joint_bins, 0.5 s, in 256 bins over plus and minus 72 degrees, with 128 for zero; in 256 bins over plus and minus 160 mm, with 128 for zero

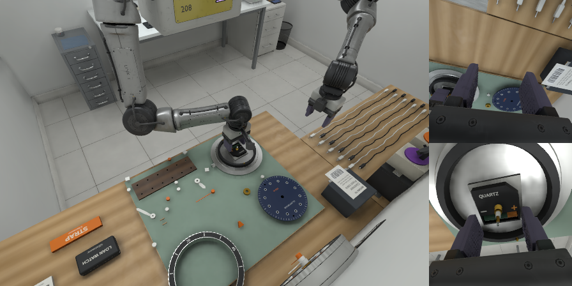R joints 15 13 -62 101 20 -96 64, 307 -7 63, 0 -1 -100, 0 -100 1, 57. L joints 72 49 -103 107 69 -69 -22, 454 244 192, 0 0 -100, 100 9 0, 60. Torso joints 567. Base. Camera 736 -409 756, -52 37 -77, 56 83 2

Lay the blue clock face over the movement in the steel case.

148 135 127 125 149 128 85 166 130 110 132 112 135 123 124 163 128 128 128 128
